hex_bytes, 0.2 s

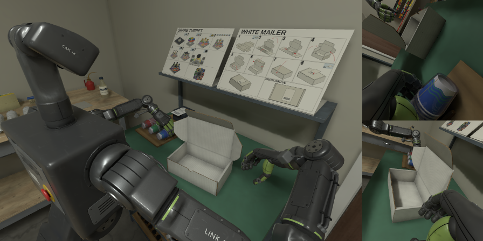R 232 455 445, -36 93 3, -32 -16 94, 43, tips 15 18 124, 21 76 125, 4 76 125, -12 76 122, -28 78 109. L -89 578 906, 33 94 11, -62 14 77, 59, tips 15 -8 125, 21 -83 126, 4 -82 126, -12 -82 121, -27 -82 111. Base. Camera 1501, -1 48 88, 100 1 0

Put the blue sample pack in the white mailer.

8008008008008008008CD8008008008008008008008008008008008008008008008008008008008008006AD80082280080081F80080083780080082B800800800800800800800
